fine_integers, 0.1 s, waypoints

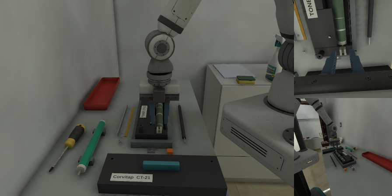R 183 413 85, 0 0 -100, -46 -89 0, 28. Base. Camera -323 661 422, 84 -35 -43, -39 -92 -2
18329,41306,8482,30501,-7406,9,2805,0,0,0

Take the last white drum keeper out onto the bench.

17856,41725,6682,30466,-7468,-53,2805,8,0,7
